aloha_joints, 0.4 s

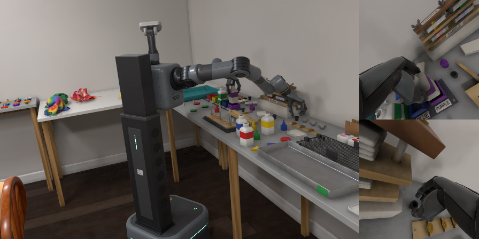R joints 58 98 -88 93 57 -49 92, 534 -632 48, -1 0 -100, 50 -86 -1, 30, tips 17 24 124, 26 70 124, 6 71 124, -13 40 67. L joints 67 12 -55 80 39 -75 42, 622 -154 128, 0 0 -100, -86 51 0, 47, tips 17 -14 124, 26 -78 125, 6 -78 124, -14 -42 57. Torso joints 587. Base. Camera -1349 -1394 669, 71 64 -29, 64 -76 -10
[1.174, 0.214, -0.965, 1.403, 0.688, -1.301, 0.731, 0.49, 0.017, -0.014, 0.124, 0.026, -0.078, 0.125, 0.006, -0.078, 0.124, -0.014, -0.042, 0.057, 1.004, 1.713, -1.541, 1.631, 0.997, -0.860, 1.600, 0.32, 0.017, 0.024, 0.124, 0.026, 0.070, 0.124, 0.006, 0.071, 0.124, -0.013, 0.040, 0.067, 0.587, 0.000, 0.000, 0.000]

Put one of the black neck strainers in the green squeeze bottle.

[1.130, 0.207, -0.995, 1.386, 0.653, -1.253, 0.733, 0.33, 0.018, -0.027, 0.122, 0.026, -0.072, 0.124, 0.006, -0.072, 0.123, -0.014, -0.043, 0.057, 0.977, 1.678, -1.549, 1.602, 0.968, -0.835, 1.632, 0.16, 0.017, 0.033, 0.124, 0.025, 0.064, 0.125, 0.006, 0.062, 0.124, -0.013, 0.040, 0.067, 0.587, 0.000, 0.000, 0.000]
